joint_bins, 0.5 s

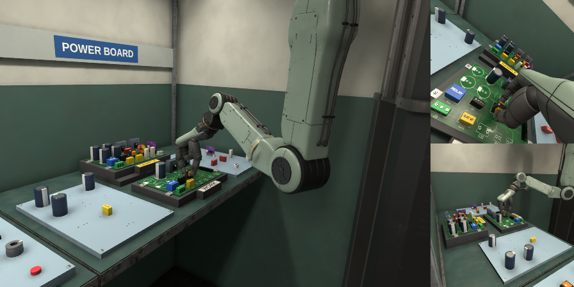R joints 45 -5 117 15 -79 -24, 435 -255 45, -2 0 -100, 95 -32 -2, 9, tips 20 36 148, 21 73 150, 9 54 76, -13 51 68. Torso joints 668. Camera 93 596 370, 27 -93 -24, -96 -29 4

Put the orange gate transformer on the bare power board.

128 128 127 128 129 128 22 126 112 133 125 145 134 128 128 128 128 128 128 128
